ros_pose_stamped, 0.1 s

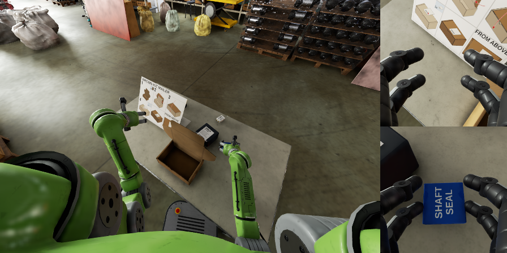R 520 -172 76, 72 3 -70, 5 -100 0, 47, tips 18 -32 147, 18 31 146, -18 34 147, -18 -34 147. L 486 345 301, 69 15 -71, 21 -98 0, 45, tips 18 31 146, 18 -31 147, -18 -31 147, -18 31 147. Base. Camera 105 11 802, 58 8 -81, 14 -99 0
right_pose: {position: {x: 0.5197, y: -0.1719, z: 0.0757}, orientation: {x: -0.921, y: -0.021, z: -0.389, w: 0.008}}
right_gripper: {position: 0.0467}
right_thumb: {thumb_x: 0.0184, thumb_y: -0.0318, thumb_z: 0.1468}
right_index: {index_x: 0.0184, index_y: 0.0310, index_z: 0.1464}
right_middle: {middle_x: -0.0184, middle_y: 0.0338, middle_z: 0.1472}
right_ring: {ring_x: -0.0184, ring_y: -0.0337, ring_z: 0.1470}
left_pose: {position: {x: 0.4855, y: 0.3454, z: 0.3012}, orientation: {x: -0.919, y: -0.096, z: -0.381, w: 0.039}}
left_gripper: {position: 0.0454}
left_thumb: {thumb_x: 0.0184, thumb_y: 0.0306, thumb_z: 0.1462}
left_index: {index_x: 0.0184, index_y: -0.0309, index_z: 0.1469}
left_middle: {middle_x: -0.0184, middle_y: -0.0309, middle_z: 0.1469}
left_ring: {ring_x: -0.0184, ring_y: 0.0309, ring_z: 0.1469}
base: {forward: 0.0000, left: 0.0000, turn_left: 0.000}

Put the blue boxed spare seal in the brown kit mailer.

right_pose: {position: {x: 0.5071, y: -0.1590, z: 0.1205}, orientation: {x: -0.924, y: -0.056, z: -0.378, w: 0.018}}
right_gripper: {position: 0.0473}
right_thumb: {thumb_x: 0.0184, thumb_y: -0.0320, thumb_z: 0.1470}
right_index: {index_x: 0.0184, index_y: 0.0313, index_z: 0.1465}
right_middle: {middle_x: -0.0184, middle_y: 0.0275, middle_z: 0.1463}
right_ring: {ring_x: -0.0184, ring_y: -0.0271, ring_z: 0.1461}
left_pose: {position: {x: 0.4852, y: 0.3455, z: 0.3013}, orientation: {x: -0.919, y: -0.096, z: -0.381, w: 0.040}}
left_thumb: {thumb_x: 0.0184, thumb_y: 0.0307, thumb_z: 0.1463}
left_index: {index_x: 0.0184, index_y: -0.0312, index_z: 0.1461}
left_middle: {middle_x: -0.0184, middle_y: -0.0312, middle_z: 0.1461}
left_ring: {ring_x: -0.0184, ring_y: 0.0311, ring_z: 0.1461}
base: {forward: -0.0001, left: 0.0001, turn_left: 0.000}
